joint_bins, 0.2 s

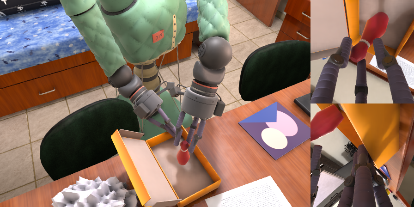R joints 36 27 46 92 138 50 -102, 570 -319 54, 87 16 -46, -45 -9 -89, 2. L joints -33 87 -2 41 5 38 47, 649 -355 122, 19 -51 -84, -28 79 -54, 35. Torso joints 251. Camera 872 -630 682, -52 41 -75, 65 76 -3

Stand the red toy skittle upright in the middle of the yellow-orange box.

128 128 128 128 128 128 128 0 130 124 133 136 131 115 121 55 128
